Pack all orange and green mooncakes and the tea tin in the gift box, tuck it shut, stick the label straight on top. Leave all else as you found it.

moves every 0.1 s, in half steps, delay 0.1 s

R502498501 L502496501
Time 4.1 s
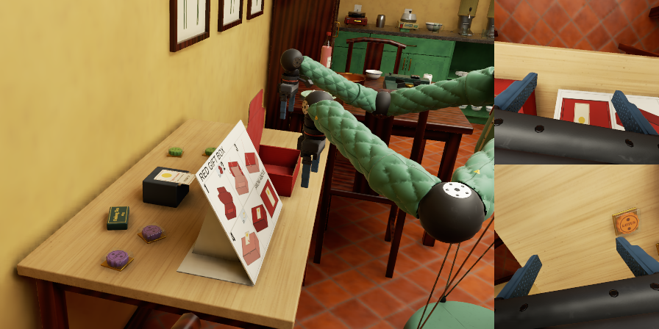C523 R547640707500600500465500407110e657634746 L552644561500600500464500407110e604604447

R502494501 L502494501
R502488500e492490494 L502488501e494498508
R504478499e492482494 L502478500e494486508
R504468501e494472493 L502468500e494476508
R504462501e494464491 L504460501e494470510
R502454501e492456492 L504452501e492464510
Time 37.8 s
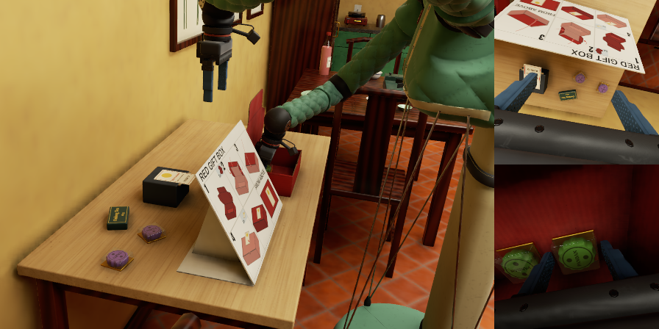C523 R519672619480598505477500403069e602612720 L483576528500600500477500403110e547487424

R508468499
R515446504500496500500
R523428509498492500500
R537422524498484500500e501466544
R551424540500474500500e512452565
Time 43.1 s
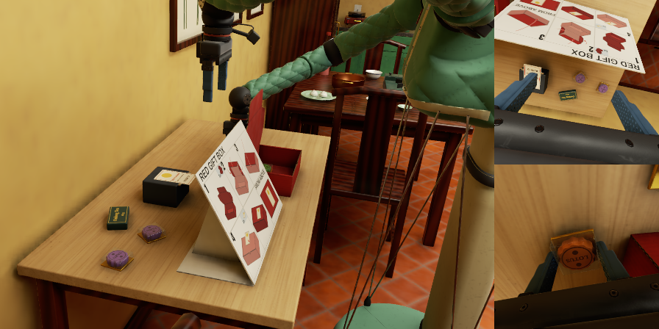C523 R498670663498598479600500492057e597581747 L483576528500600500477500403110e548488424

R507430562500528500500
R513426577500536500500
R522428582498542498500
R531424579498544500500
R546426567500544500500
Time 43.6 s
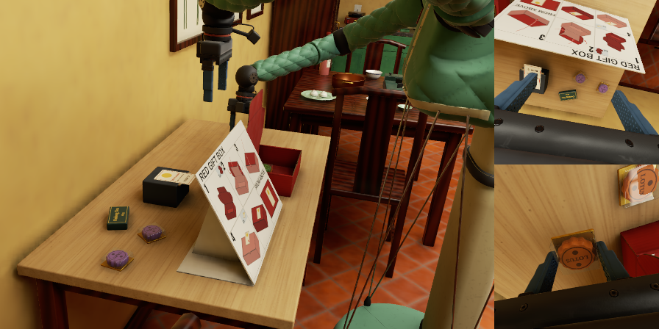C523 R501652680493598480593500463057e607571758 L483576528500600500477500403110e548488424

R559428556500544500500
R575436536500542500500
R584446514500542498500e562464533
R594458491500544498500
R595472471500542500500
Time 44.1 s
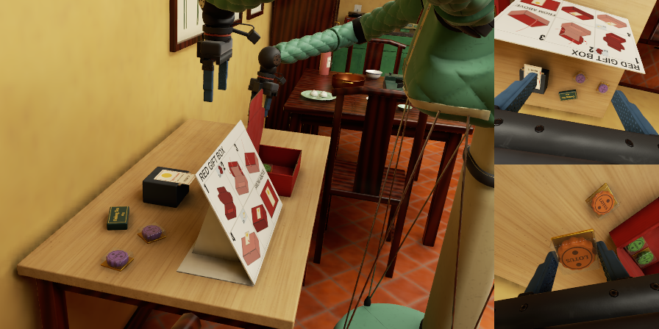C523 R517637690486598485573500432057e627560770 L483576528500600500477500403110e548488423

R589486451500542500500
R581498434500544498500
R569512420500544498500
R558522411500544500500
R541530405500542500500
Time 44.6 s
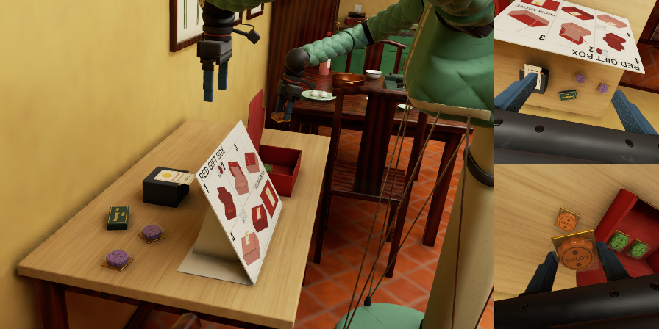C523 R538634677481598491541500409057e636562771 L483576528500600500477500403110e548488424

R527534402500542500500e448584450
R511538404500542500500e441590438
R501540403500542500500e439596427
R489544407500542500500e440596418
R484548411500540500500e444592414
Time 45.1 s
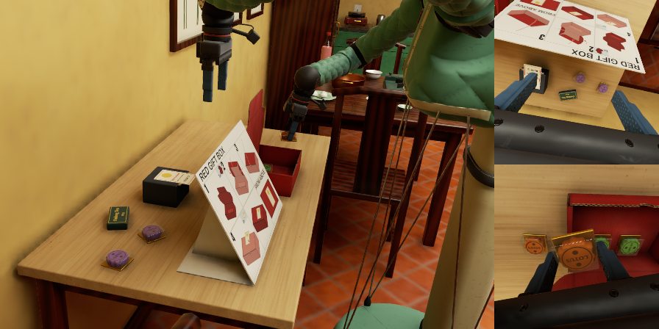C523 R544645649480598500499500400057e625584757 L483576528500600500477500403110e547488424

R484552431500530502500e461576426
R487560453500522502500e477558442
R492568479e494538464
R497572494498504500500e503526477
R498562502e506518485
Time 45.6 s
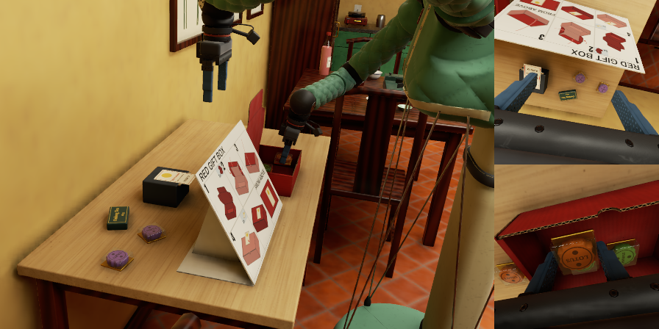C523 R540660635480598505478500402057e617602740 L483576527500600500477500403110e547488424

R498550502e503514488
R498532502e497508490
R498516502500500502512
hold
hold
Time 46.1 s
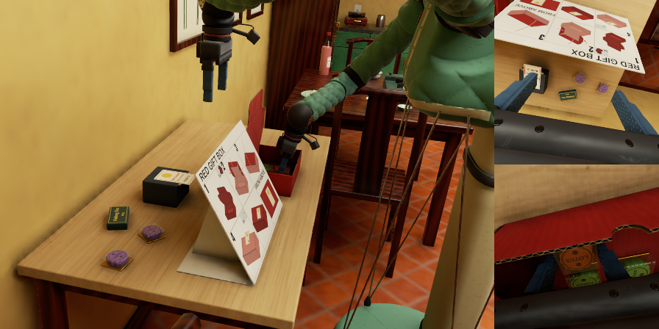C523 R539672635479598504478500402057e619605738 L483576528500600500477500403110e548488424

hold
hold
R500498502
hold
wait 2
R504486502 L492510503500506502471e483516510
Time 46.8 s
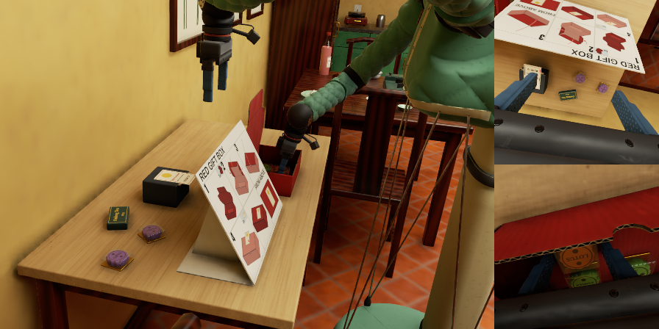C523 R538672635479598504478500402069e619605738 L483576528500600500477500403110e547488424

R508472501 L480524504502512502500e477534511
R508450501 L462546504502520502500e468530520
R508430503 L444566504504530504500e457526531
R506418513 L434580508505536505500e450522540
R501416526500502498503 L432580508505536507500
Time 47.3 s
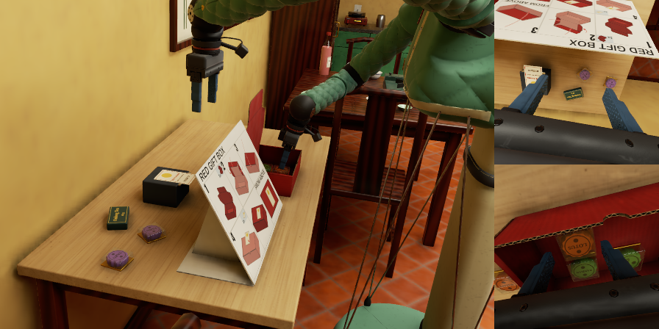C523 R540665635479598504478500402069e618602740 L476584528499600502466501406081e543494427

R496428549 L430584508505536507500
R490442570500502500500 L430580508507538507500
R490466590500502500500 L430584508507540505500e447536550
R493488599500502500500e536444552 L432582508505538507500e448538554
R496506605500504500500e546446551 L430584508505538507500e446546557
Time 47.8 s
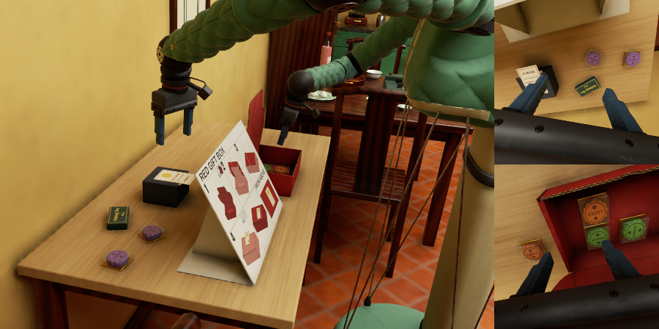C523 R538646650480598504477500403072e621592751 L456609530497600508434504425081e532501436

R498520603e547452543 L430582508507536507500e450552558
R499532593 L430584506507538507500
R495536581 L428584506505538507500
R495532557500502502500 L430584508505538507500
R496522533 L430582508505536507500e456572572
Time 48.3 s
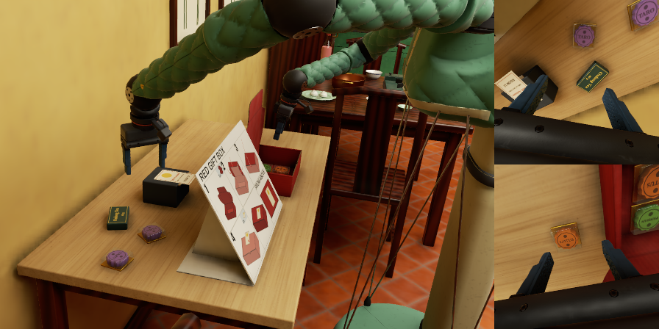C523 R536653675480598505475500403072e634579762 L437632531496599514412503452081e521515448

R500510514 L434580506505536506500e462572573
L440570507505534506500e468578570
L454556503505526506500e477566559
R502498500 L470534503505516506500
L486510502
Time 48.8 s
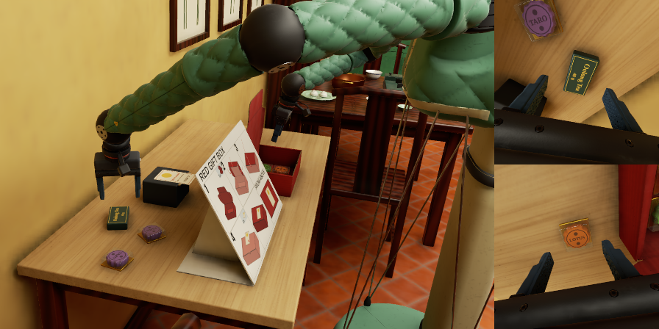C523 R535656679480598505474500403072e636579763 L420653533497598520402501481081e513531463

L498500500500502502500
hold
hold
hold
hold
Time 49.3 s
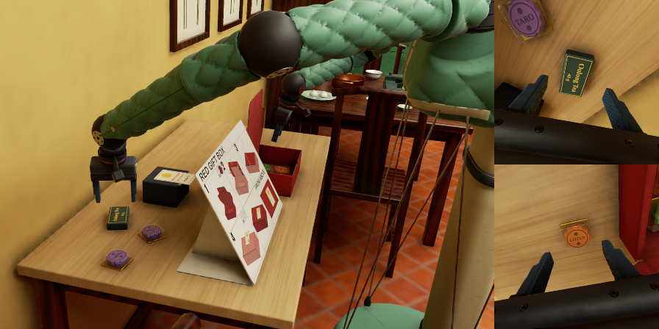C523 R535656679479598505474500403072e636579763 L418655533496598521401500484081e513533464

hold
R502498498 L504494500
hold
hold
hold
R500508502 L501508508
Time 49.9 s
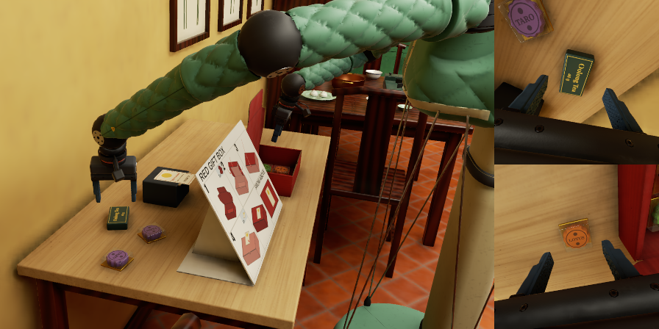C523 R535656679479598505474500403072e636579763 L418654533496598521401500484081e513533464

R496522502 L500522514
R492542503 L499542522
R490556503 L497558527500498500500
R490560503 L499566528e485558562
R490550501500500500500 L498556518e487550558
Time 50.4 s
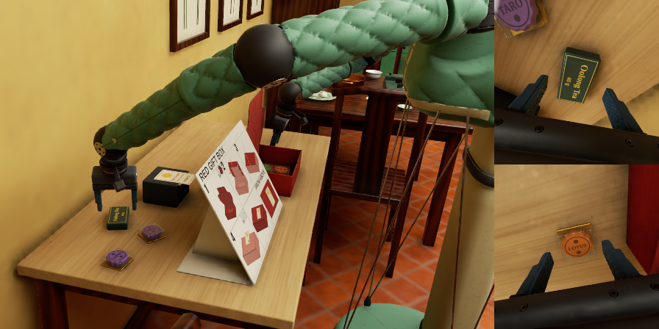C523 R533666680480598505474500403072e636582761 L417665538497598521401500483081e511540470

R494534501 L499538512
R500518500 L503520506
R502506500 L502504500
L502498498
hold
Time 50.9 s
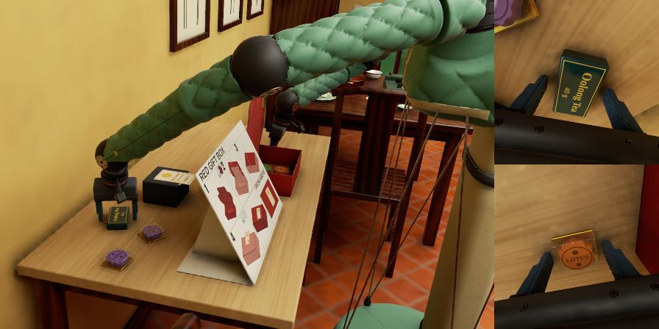C523 R532673680480598505474500403072e635586758 L417673540497598521401500483081e510546476

R502498500500500500472 L502498500500500500460
hold
hold
hold
hold
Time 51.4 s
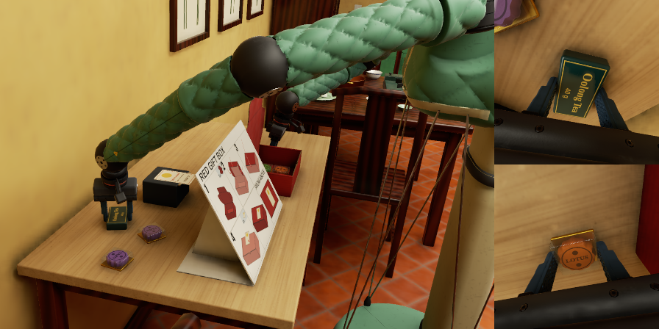C523 R532673680480598505474500403057e635586758 L417673540497598521401500483054e510546476

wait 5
R502496500 L504494500
hold
hold
hold
R504486498
R506472495
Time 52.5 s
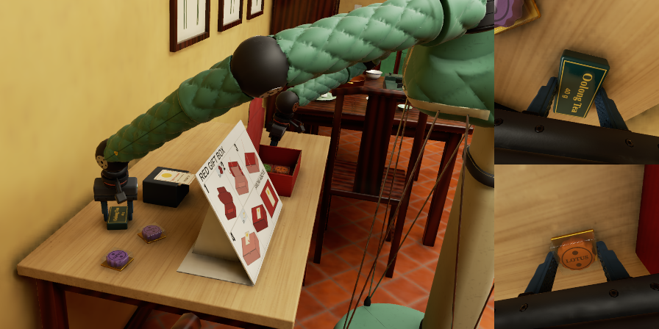C523 R532673680480598505474500403057e635586758 L417673540497598521401500483054e510546476

R509450489e487486508
R514430480e485482510
R518418464e480488504
R522414445500498500500
R520424429
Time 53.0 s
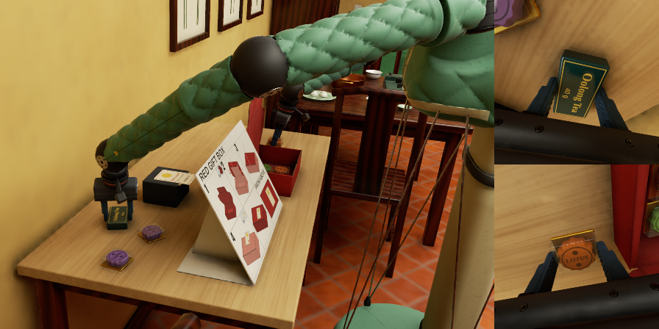C523 R535657674480598505474500403057e634582761 L417673540497598521401500483054e510546476

R514434416
R509452404
R506466397500498500500e429546446
R502478395e426550438
R500486391500498500500e425554428
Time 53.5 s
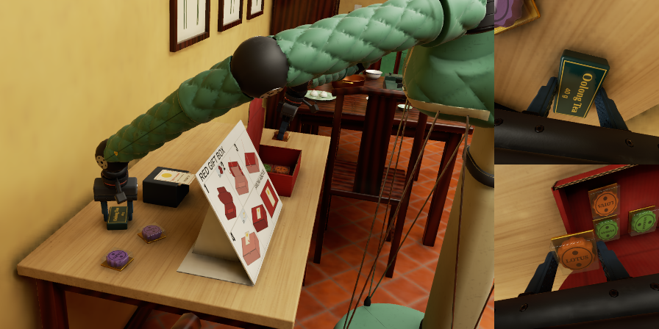C523 R538644650479598505476500403057e623589753 L417673540497598521401500483054e510546476

R498498392e429556424
R497510392500498500500e432554417
R496528398e444552418
R494542412e459546426
R496556432498498500500e475542440
